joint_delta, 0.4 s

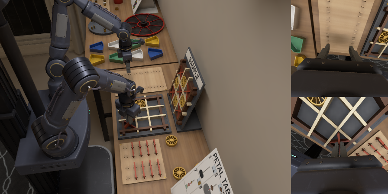R joints -23 35 4 115 -30 43 6, 376 -59 55, 0 1 -100, 71 -71 0, 5. L joints 4 16 0 112 -25 53 13, 401 274 112, 0 0 -100, 4 -100 0, 64. Torso joints 433. Base. Camera 372 -904 1073, 7 69 -72, 99 -13 -3

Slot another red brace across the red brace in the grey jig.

R499513495501494486506495 B500500500
